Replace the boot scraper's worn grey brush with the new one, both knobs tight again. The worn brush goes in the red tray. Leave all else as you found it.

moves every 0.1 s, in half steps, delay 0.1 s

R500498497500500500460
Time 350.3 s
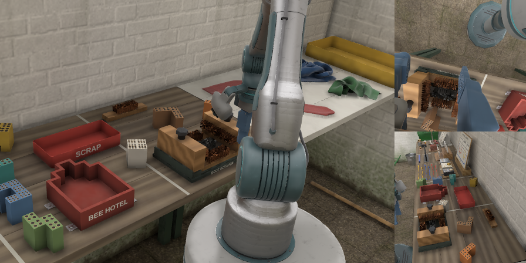C529 R550669556500600500425501434090e548531494

R500486497500502500500
R498468499500504500500
R490444505497518503500
R479424516495540509500
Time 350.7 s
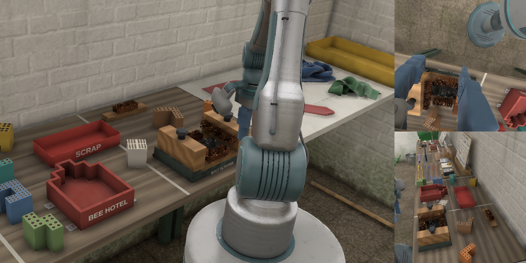C529 R550665557500600500423500436056e548530492

R465416529493564515500
R454420540492586521500
R447426547494600524500
R446428552498604526500
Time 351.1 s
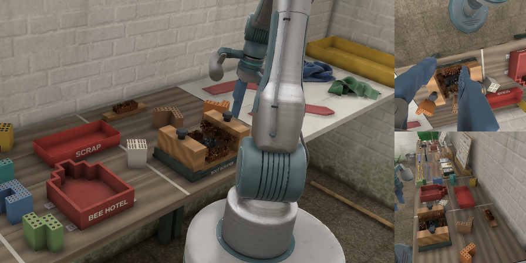C529 R542649564488599498402488483050e548528487

R448428550504602526500
R452430550508598525500
R460440543509584520500
R471456531509562513500
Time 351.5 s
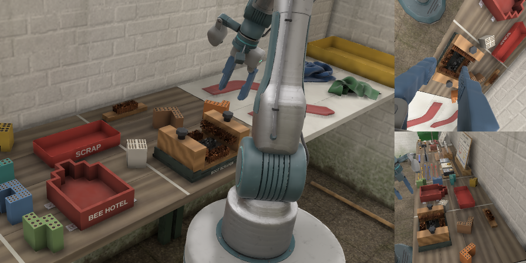C529 R531634575475595516420470552050e548527481

R483474517507536507500
R493488505505514504500
hold
R499498497500500500500
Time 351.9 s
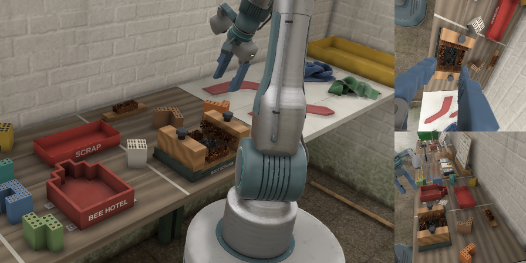C529 R528630579475593526435464567050e547525477

hold
hold
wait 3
R502496494
hold
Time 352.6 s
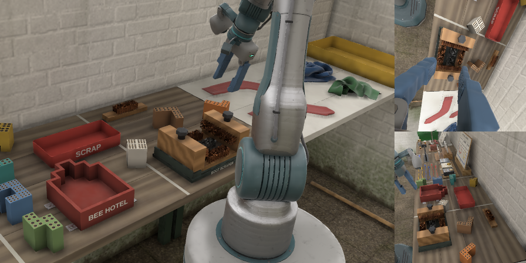C529 R528630579475593526435464567050e547525477

hold
hold
E502499
E519492
E548480
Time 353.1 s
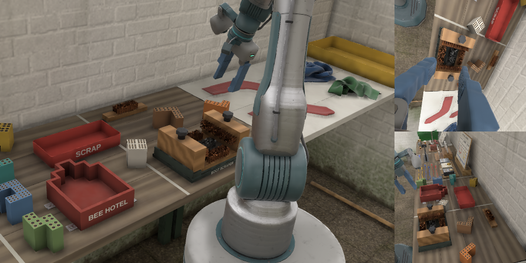C529 R528630579475593526435464567050e547525477

E578467
E593460
E586463
R498496496 E559474
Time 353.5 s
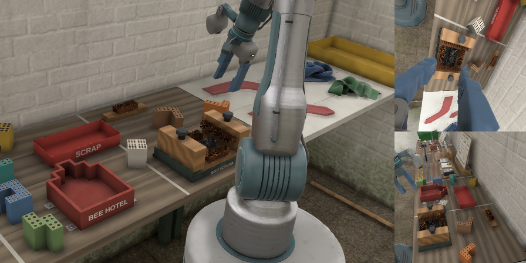C529 R528630579475593526435464567050e547525477

hold
hold
hold
hold
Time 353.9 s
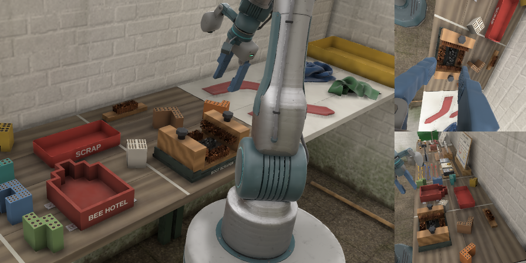C529 R528629578475593526435464567050e547525476

hold
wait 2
B503495500
B508485500
B514473500
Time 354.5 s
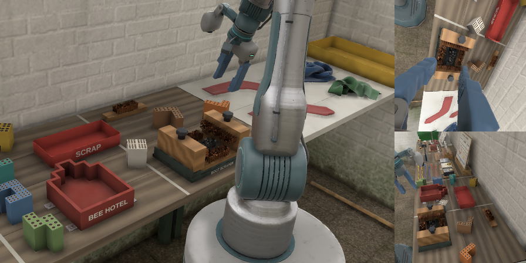C529 R528629579475593526435464567050e547525477

B520463499
B525454499
B529448499
B530444499
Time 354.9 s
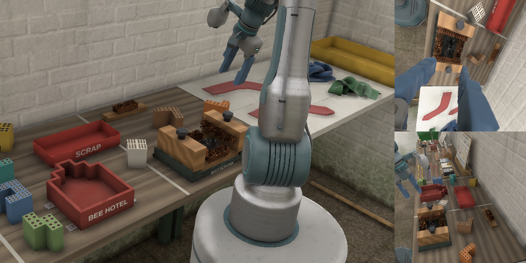C529 R534629595475593526435464567050e553525493

B531443499
B530445499
B528449499
B524456500
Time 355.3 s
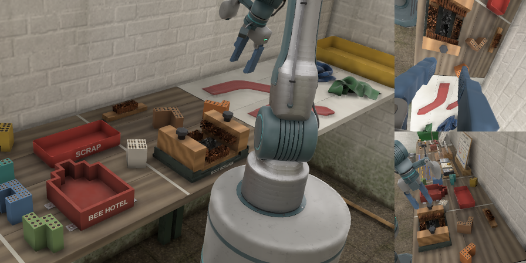C529 R546630624475593526436464568050e564525524

B519464500
B514474500
R500496494 B508486499
hold
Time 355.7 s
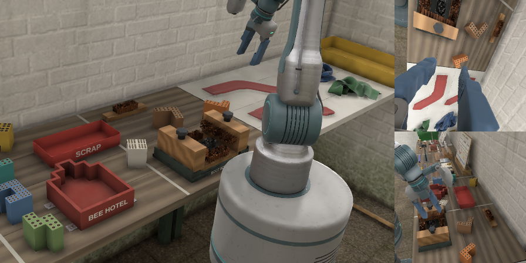C529 R551629638475593526436464568050e569525536

hold
hold
hold
hold
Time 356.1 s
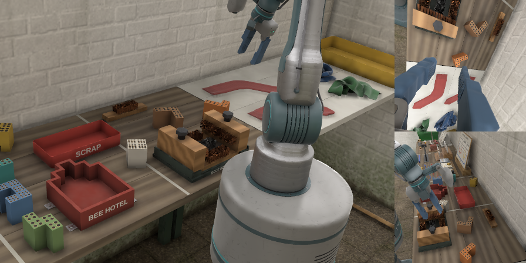C529 R551629638475593526436464568050e569525536

hold
hold
R500512489497520497500
R501528482494542494500
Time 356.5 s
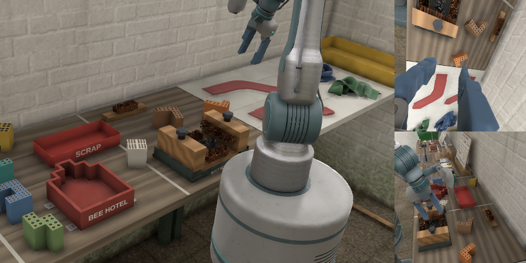C529 R551629639475593526436464568050e569525536

R502542473490562494500
R501550467487576494500
R501558464485584494500
R501560462484588497500
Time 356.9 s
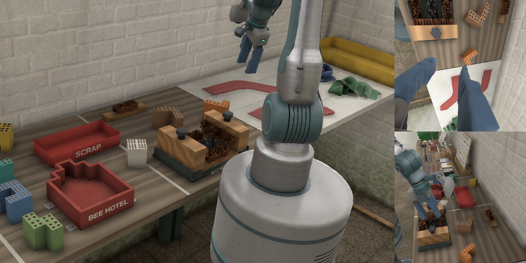C529 R551638634490596526468472591050e567525536

R501562460482594499500
R499566454482602502500
R497572452481606507500
R495572451483606511500
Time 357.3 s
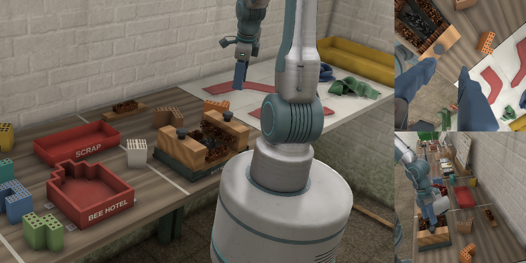C529 R551652626505599515534484593050e563527544

R495566456486600511500
R494550464491580511500
R494532475494554508500
R496514486497528505500
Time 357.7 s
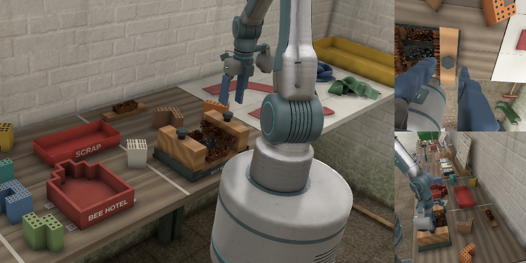C529 R550668617502600501589498545050e561531554

hold
hold
R501498498
hold
hold
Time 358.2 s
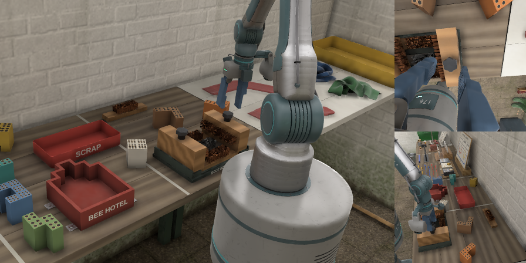C529 R550669616500600500593500538050e561532554

hold
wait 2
R500514496
R500530496
R499544497
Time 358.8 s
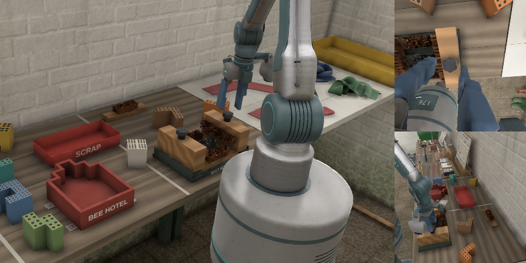C529 R550671616500600500592500538050e561532555

R499548497
R495534496
R493514495502500501475
R494502493
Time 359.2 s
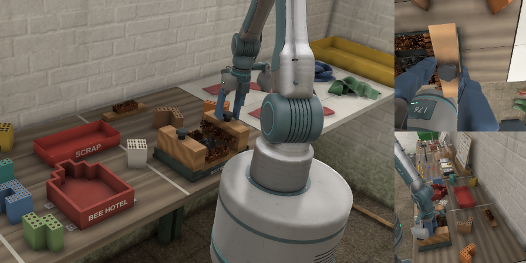C529 R549680616500600500592500538050e560536562

hold
hold
R506496500500498500500
hold
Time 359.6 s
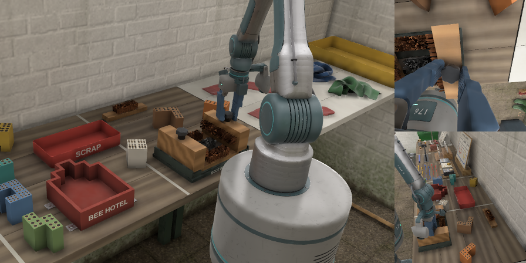C529 R548681615501600501592499538035e559536562

R506496500499490502500
R501494507499450502500
R497494512498404504500
R493494512498382503500
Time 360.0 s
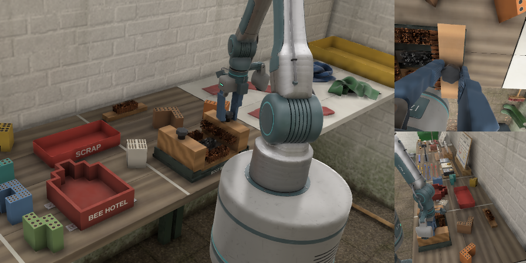C529 R547681616501600501580499559034e558536563

R489494509499378504500
R489494505499376503500
R487494501499376503500
R487494496498376502500
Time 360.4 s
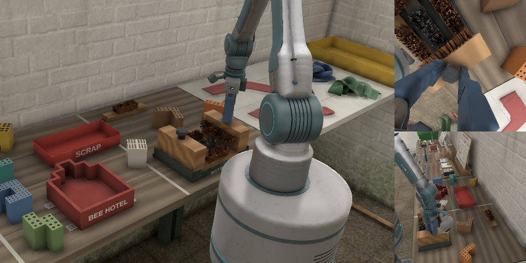C529 R544681618500600501505499600034e557537564

R490494493498376502500
R493494489498376501500
R494494485498376499500
R499494483499376499500
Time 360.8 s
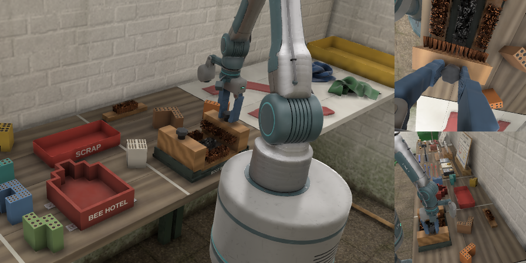C529 R540681616499600501418499557034e555537563

R502494482497376499500
R507494480497378499500
R511494480500378498500
R515494483500378498500
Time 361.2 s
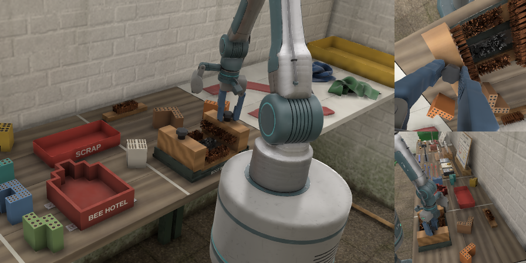C529 R539680613499600500402499482034e555536561

R519494485499378498500
R521494487499378497500
R525494490501378499500
R525494495502378499500
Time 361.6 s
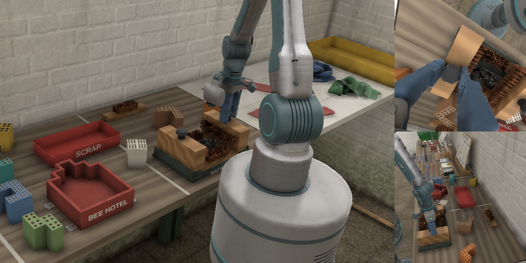C529 R541680609499600499453499412034e556535560

R527494498501378497500
R527494504502380498500
R524494506502388498500
R517494505503428499500
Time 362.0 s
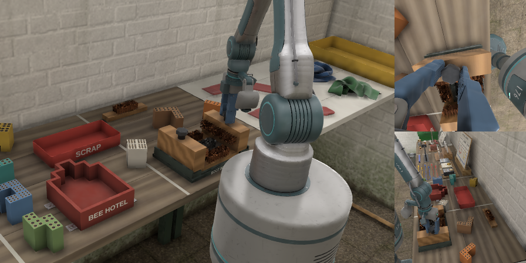C529 R545680609500600499539499408034e558535560

hold
hold
R507494500
R507494500502500501514
hold
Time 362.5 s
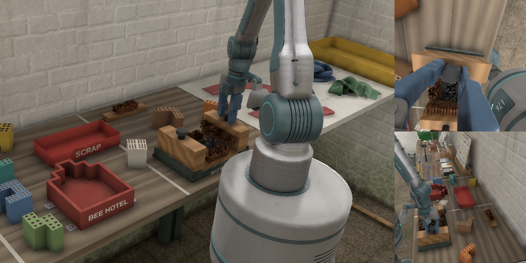C529 R546680610501600499558499419034e558535560

hold
hold
hold
hold
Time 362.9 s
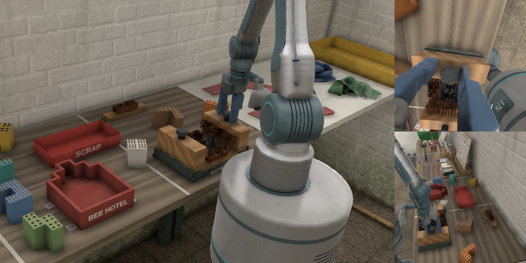C529 R547680610500600499558499419048e559535560

R497498498501508498500
R491498489501550498500
R484496482500596500500
R479496485500618500500
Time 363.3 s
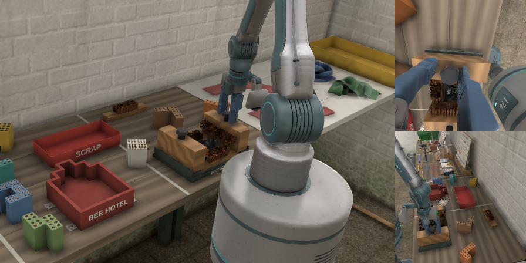C529 R546680609500600500536500407048e558534559

R477496494500620500500
R478498503500620500500
R479498508500622500500
R483496512500622500500
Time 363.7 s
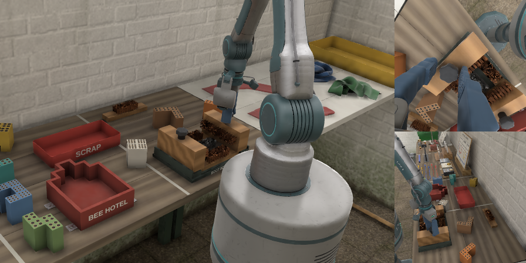C529 R541680608500600500461500408048e556534559

R486496515500622500500
R490496518500620500500
R493496521500620500500
R501496521500620500500
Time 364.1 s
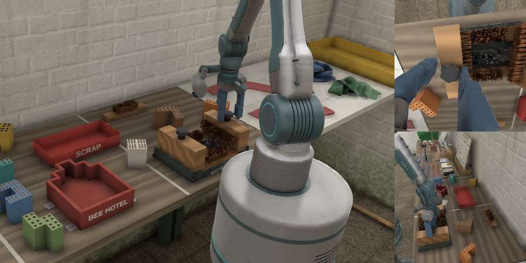C529 R538680612500600499403500474048e554536560

R505496520502622500500
R512496518502622500500
R513496516502620499500
R517496512499620498500
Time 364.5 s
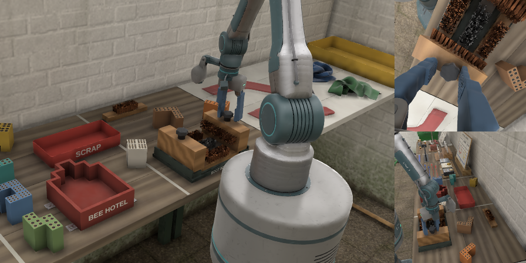C529 R539679617500600500420500560048e555537563

R520496507498620499500
R524496501501620498500
R524496496502620499500
R518496489500622498500
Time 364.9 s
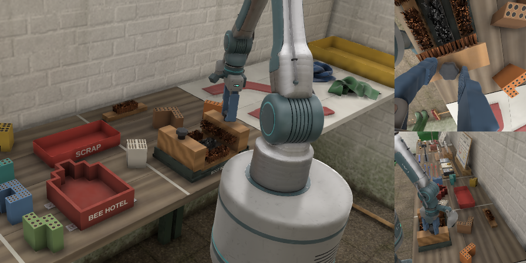C529 R544679619500600500496500600048e557537564

R515496483500614498477
R508498488501570497500
R503498493502526499500
hold
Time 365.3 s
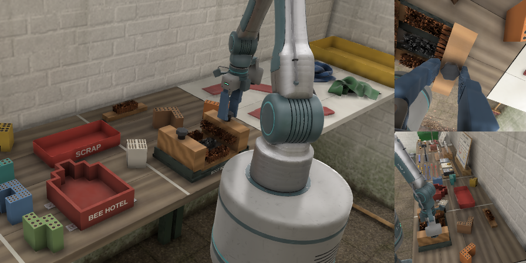C529 R547679617500600500565500576037e559536562

R499498501500490500500
R493498504500448500500
R487498506500404500500
R483498504501382502500
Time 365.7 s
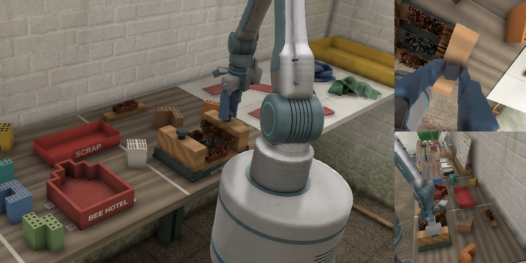C529 R546679617500600500555500583036e558536562

R481498501501378502500
R481498495500378502500
R483498491500380502500
R485498487499380502500
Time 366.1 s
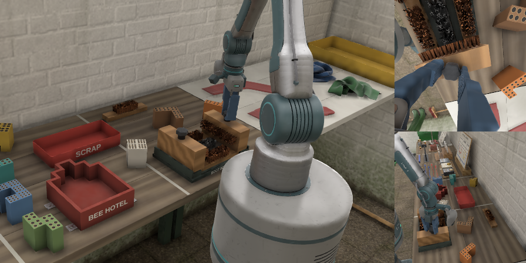C529 R542679618501600501470500595036e556536562

R488498481499380502500
R492498479499378501500
R496498476498378501500
R501498476498380501500
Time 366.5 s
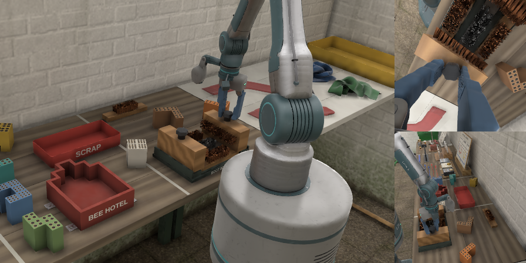C529 R539679615500600501403500525036e555535560

R507498477498380500500
R512498477498380500500
R515498480497380501500
R519498483497380501500
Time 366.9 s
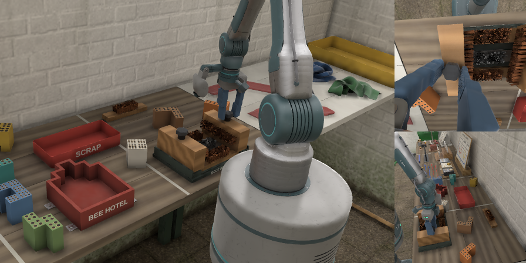C529 R539679611500600501414500449036e555535559

R522498485497380500500
R525498491497380499500
R526498494499382498500
R524498501500382498500
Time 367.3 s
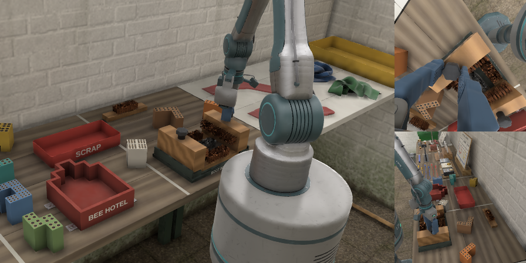C529 R542678609499600501486500401036e557534558

R524498504500382498500
R522498509501380498500
R519498511501388498500
R513498509501430499500
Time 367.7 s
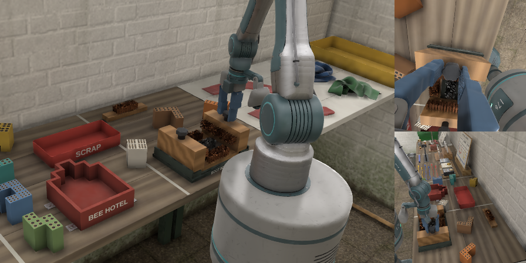C529 R546678610499600500568500427036e559534558

hold
R505498502502498499500
hold
hold
R504498500502502499514
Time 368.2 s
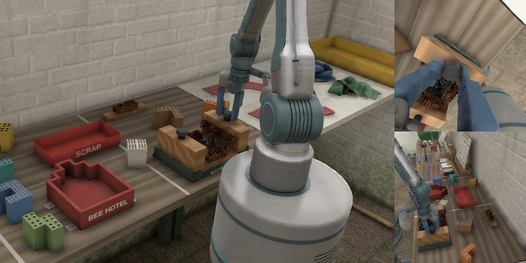C529 R547678611500600500588500452036e559534559

hold
hold
hold
R502494499
R504480495
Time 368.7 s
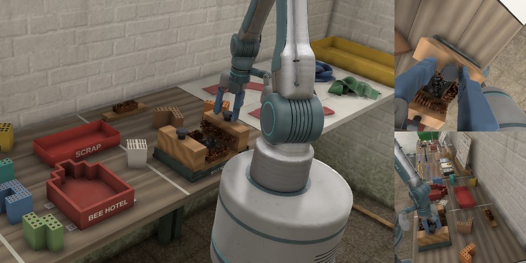C529 R548678611500600500588500452050e559534559

R507462492500504500500
R500444488500522500500
R488438486500546500500
R476458482499576498500
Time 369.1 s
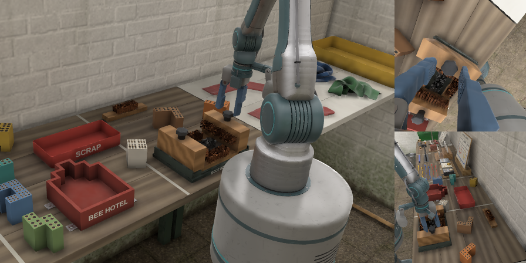C529 R549672610500600500584500446050e561531553

R471486477499598498500
R468500476500610500500
R468498476500612500500
R469496474500612500500
